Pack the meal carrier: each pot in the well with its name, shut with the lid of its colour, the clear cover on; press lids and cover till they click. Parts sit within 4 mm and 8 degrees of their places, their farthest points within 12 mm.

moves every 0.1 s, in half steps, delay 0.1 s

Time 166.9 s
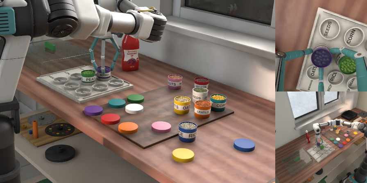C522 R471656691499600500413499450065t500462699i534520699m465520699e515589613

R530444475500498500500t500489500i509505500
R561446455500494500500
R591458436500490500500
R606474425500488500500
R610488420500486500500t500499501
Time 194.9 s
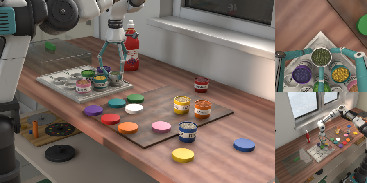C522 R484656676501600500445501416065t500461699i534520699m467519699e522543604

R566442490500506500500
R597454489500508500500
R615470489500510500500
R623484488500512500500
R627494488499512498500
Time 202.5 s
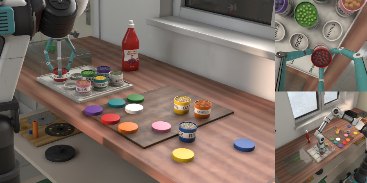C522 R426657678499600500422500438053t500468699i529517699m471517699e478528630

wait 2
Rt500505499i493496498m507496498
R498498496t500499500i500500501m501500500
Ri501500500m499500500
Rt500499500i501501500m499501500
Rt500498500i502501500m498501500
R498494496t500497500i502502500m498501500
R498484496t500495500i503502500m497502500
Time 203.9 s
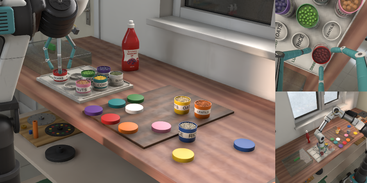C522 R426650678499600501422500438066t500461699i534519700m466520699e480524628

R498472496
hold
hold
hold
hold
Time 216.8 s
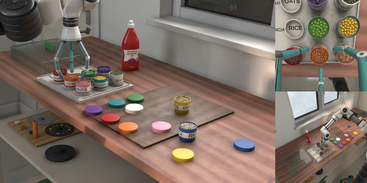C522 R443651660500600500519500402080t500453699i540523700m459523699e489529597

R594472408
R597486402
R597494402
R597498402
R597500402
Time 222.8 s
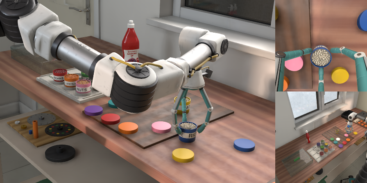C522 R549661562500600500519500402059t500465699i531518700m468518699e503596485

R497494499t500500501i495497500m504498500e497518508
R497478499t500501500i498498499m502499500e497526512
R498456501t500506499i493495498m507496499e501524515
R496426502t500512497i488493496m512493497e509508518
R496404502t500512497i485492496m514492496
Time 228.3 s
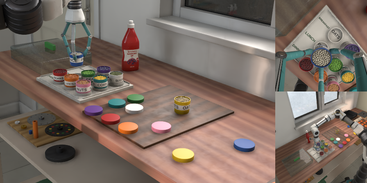C522 R441642693500600500585500448053t500468699i528517699m471517699e485537622

hold
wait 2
R497496495
R499496494
hold
hold
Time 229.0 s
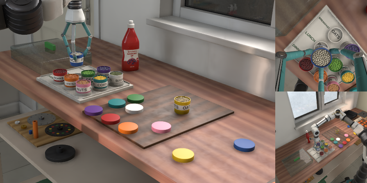C522 R441642693500600500585500448053t500468699i528517699m471517699e485537622

Rt500510498i486492497m514491496
hold
hold
R496518495
R496542495498500501500e490512516
R497560495e484512521
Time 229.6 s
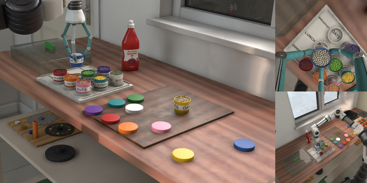C522 R441645692500600499585500448053t500468699i529517699m471517699e485538623

R499560498
R498550496
R498536496
R498524496
R499516498
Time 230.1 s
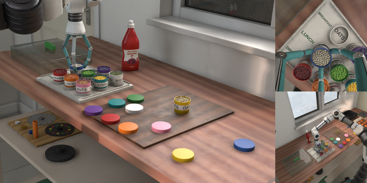C522 R441656692500600499585500448053t500468699i529517699m471517699e482540626

R498508496
R498502496
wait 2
Rt500505499i493496498m507496498
Rt500499500i500500501m501500500
R499496498i501500500m499500500
Rt500499500i501501500m499501500
Rt500498500i502501500m498501500
R496492497t500497500m498501500
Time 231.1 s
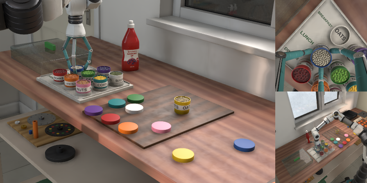C522 R441658692500600499585500448058t500465699i530518700m469518699e482541626

R498474496t500492500i507504500m493504500
R503454492t500489500i510506499m491505500
R529444473
R558446450i504502500
R588462429m499501500
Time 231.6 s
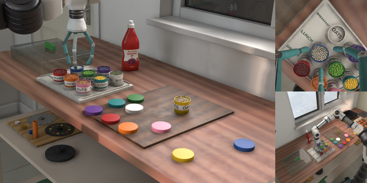C522 R445650689500600499585500448081t500454699i541524699m460523699e487538620

R601476418
R607490413499500498500e590542392
R607496413
R604498412
R602498416t500499501
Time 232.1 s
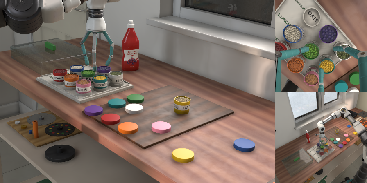C522 R469647672500600500585500447081t500453699i541524700m460523699e507547596

R590500424
R577502434e539698397
R570504438e513696416
R582502432e495672416
R597500420e490624409
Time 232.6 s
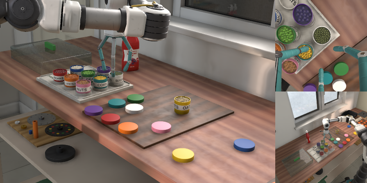C522 R487648658499600500585501448081t500452700i541524700m460523699e515585574

R608500410e493574403
R611500407e500528398
R613500408e502506402
R611500411499500498500e495510411
R611500411
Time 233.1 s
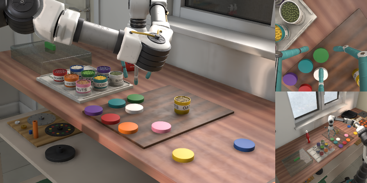C522 R511649640499600500585501448081t500452700i541524700m460523699e514596552

R609502412
R609502412
R607504413
R604502417
R599504419
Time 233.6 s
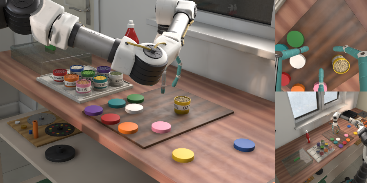C522 R535650621499600500585501448081t500452700i541524700m460523699e511600538

R581502432
R562502448
R536500469
R515498486
hold
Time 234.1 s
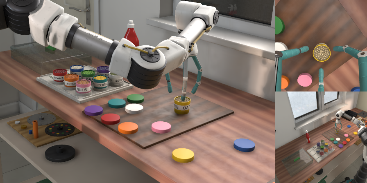C522 R549651611499600500585500448081t500452700i541524700m460523699e510599533

hold
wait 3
R497498504
hold
R497498504
R496498502
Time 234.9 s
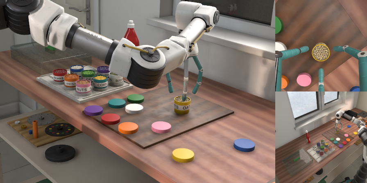C522 R549651612500600500585500448081t500452700i541524700m460523699e510599533

hold
hold
R496520502t500505500i496498500m504498500
R496542502502500499500
R496548502t500505500i496497500m504498500
R497534499t500505500i496497500m504497500
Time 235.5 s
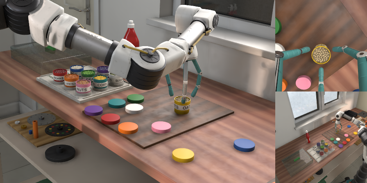C522 R549656612500600500585500448073t500457700i537521700m463521699e510601532

R497516499t500505500i496497500m504497500
Rt500506500i495498500m504498500
Rt500506500i495498500m504498500
Rt500506500i495498500m504498500
Rt500506500i496497500m504498500
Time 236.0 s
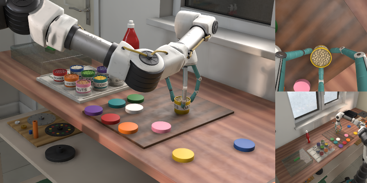C522 R549659612500600500585500448057t500466700i530518700m469518699e509602532

R496492502t500501500i496497500m504498500
R496476502t500504499i495497499m504497499
R494454505t500508498i490494498m509494498
R478428519t500513497i485492496m514492497
R458414538
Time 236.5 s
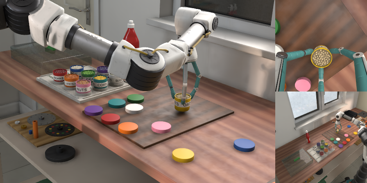C522 R548653613500600500585500448054t500468700i529517700m470517699e510600533

R435424564i486491496m514492496
R418446584
R408472595
R404486600
R402494600
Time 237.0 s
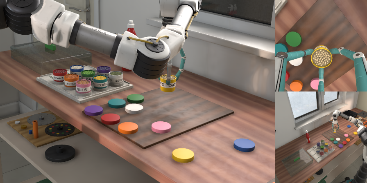C522 R531642630500600500585500448053t500469699i529517700m470517699e514594545

R402496600
R401496599
R403496598
R403496598
R404496600
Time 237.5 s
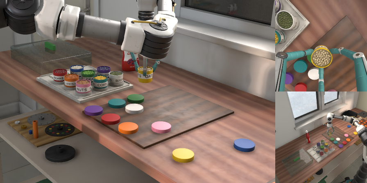C522 R508642654501600500585499448053t500469699i529517700m471517699e517584564

R403496598
R403496598
R403496598
R401496599
R401496599
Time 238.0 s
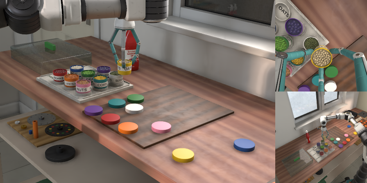C522 R487642676501600499585499448053t500469699i529517700m471517699e513560588

R403496598
R403496598e424428619
R403498598e411432616
R404496595e406446609
R410496590e406464601
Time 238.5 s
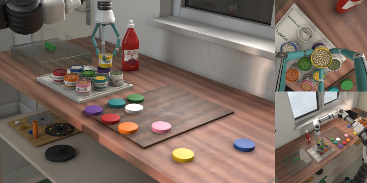C522 R466642697500600499585499448053t500469699i529517700m471517699e495543614

R425496574e420478578
R442496555e437490559
R466496530
hold
hold
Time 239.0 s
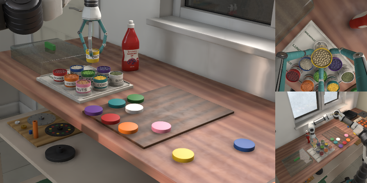C522 R456642707500600500585500448053t500469699i529517700m471517699e482539625

hold
hold
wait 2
R499494494
hold
hold
